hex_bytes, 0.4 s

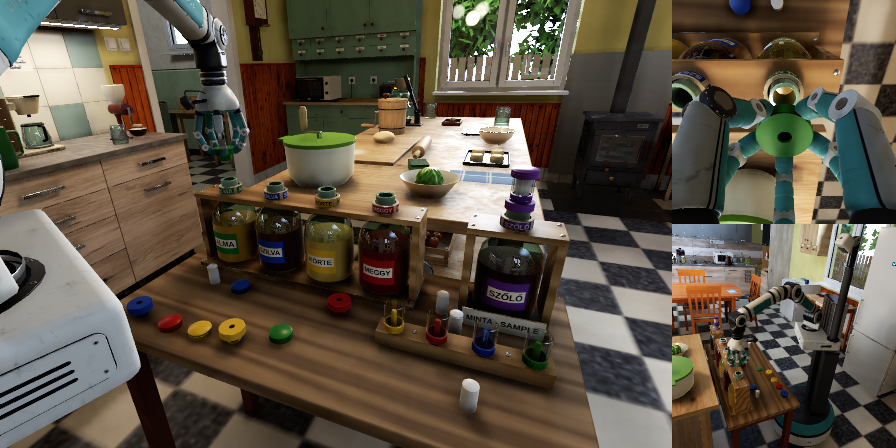R -286 177 908, 0 100 0, -21 0 98, 41, tips 0 -29 145, 28 -9 145, 17 24 146, -16 23 145, -27 -8 145. Base. Camera 491, -1 40 92, 100 3 0

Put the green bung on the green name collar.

805801919800800800D56800800800800800800800800800800800800800800800800800800
